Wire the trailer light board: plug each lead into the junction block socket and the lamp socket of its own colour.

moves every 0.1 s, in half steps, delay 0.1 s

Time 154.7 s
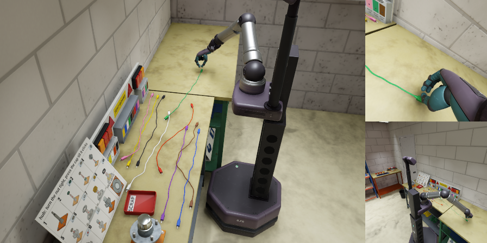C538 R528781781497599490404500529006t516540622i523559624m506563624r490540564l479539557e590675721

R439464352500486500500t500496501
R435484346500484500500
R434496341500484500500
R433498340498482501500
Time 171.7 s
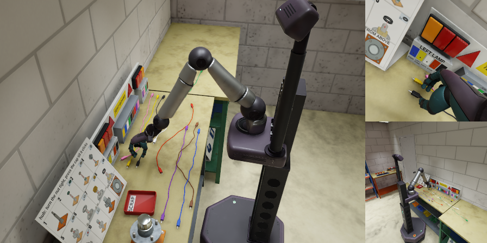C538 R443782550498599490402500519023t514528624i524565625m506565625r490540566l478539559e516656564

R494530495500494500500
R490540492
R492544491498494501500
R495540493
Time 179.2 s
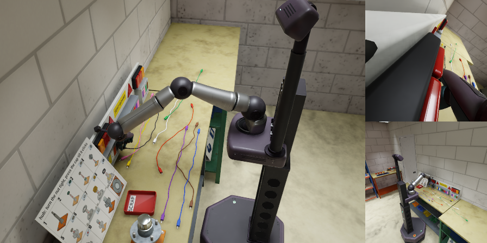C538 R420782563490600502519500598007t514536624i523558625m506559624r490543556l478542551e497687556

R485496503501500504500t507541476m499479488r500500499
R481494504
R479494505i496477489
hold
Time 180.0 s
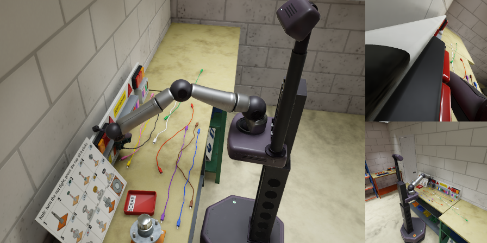C538 R417782563489599502519500598006t513537624i524557625m508559624r490543556l478542551e496690556

R492494503
R498496501
R504498502
R508498502t506533483i497482492m497485492
Rt501512496i499494498m499495498
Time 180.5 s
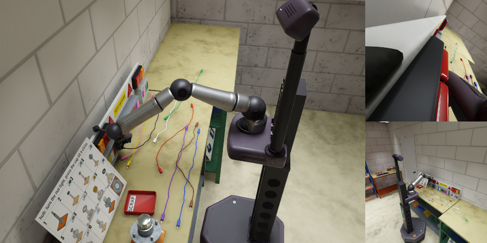C538 R417782563488599503519500598006t513537624i524557625m508559624r490543556l478542551e496689556

R504498502t499499500i499501500m501501500
R501498502t499497500i499503500m502503500
Rt499496500i500505500m501505500
Rt500493500i500507500m500507500r500500503l501498502
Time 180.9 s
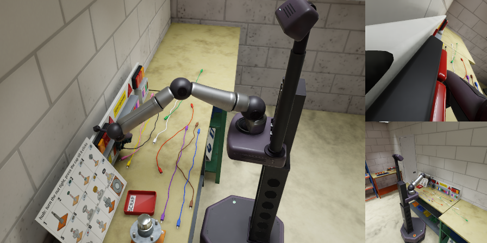C538 R417782563487599502519500598012t513533624i524560625m508561624r490543556l478542551e496688556

R504496502t501495500i499507500m499503501r500499504l501497503
R513484498i499503500r500498507l500498505e507484493
R525468490t501500500
R550454463500496500500t501500500i500499500m499500500r500501503l501500503
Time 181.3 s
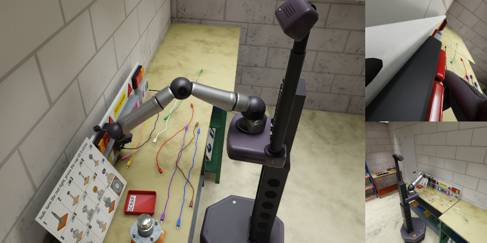C538 R419780563487599502519500598023t514528624i524566625m507565625r490541563l478539556e497686556

R575450436500490500500i500499500r500500502l501500502
R593460406500476500500r500500502
R601474389500460500500l500500502
R600488377499446498500r500499501
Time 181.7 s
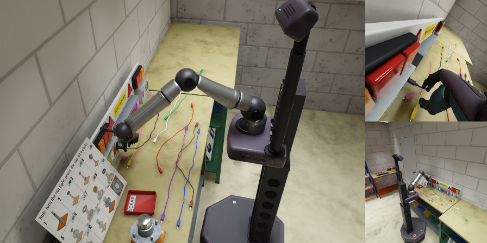C538 R431773550487599501508500600022t515528624i524565625m506565625r490541565l479539558e505671552

R598496374499438498500r500499501e553432456
R597498373501434497500
R597498373502432499500
R598498371502432499500
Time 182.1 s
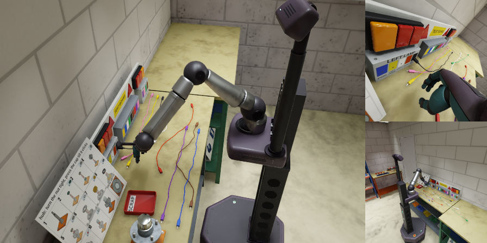C538 R445773532488599497477500597022t515528624i524565625m506565625r490540566l479539559e511663547

R598498371499432498500
R597500373499432498500
R596498371499432498500
R596498371502430499500
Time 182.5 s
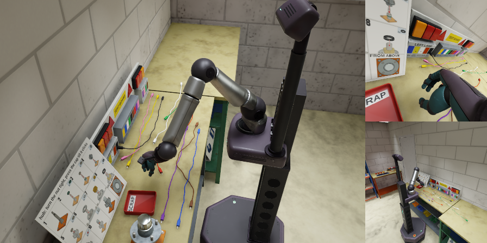C538 R460773510490599493442500581022t515528624i524565625m506565625r490540566l479539559e519656540

R596498371502430499500
R596498371500430500500
R596500371500432500500
R594508372500434500500e523502452
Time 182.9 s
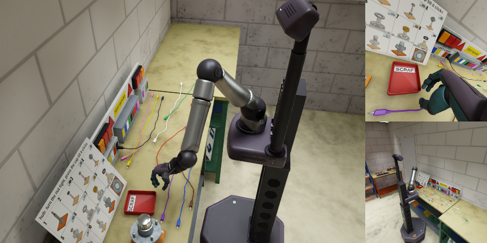C538 R476773489494599491415500553022t515528624i524565625m506565625r490540566l479539559e524654534

R591516379500440500500
R581534396500452500500
R567548417499468498500
R546548444499482498500
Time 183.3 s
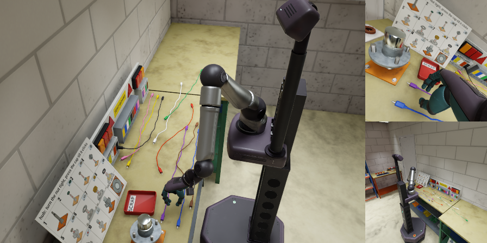C538 R490776469497599490403499523022t515528624i524565625m506565625r490540566l479539559e527655526

R529536465
R515520483500496500500
hold
hold
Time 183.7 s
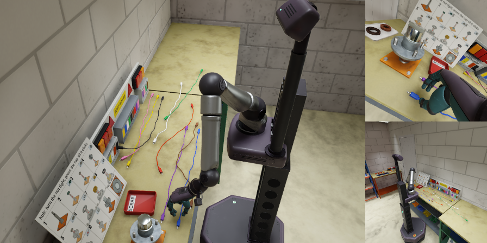C538 R495782463498599490401500517022t515528624i524565625m506565625r490540566l479539559e526660520

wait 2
R502506499
R501514497
R502528492
R499540488498498501500
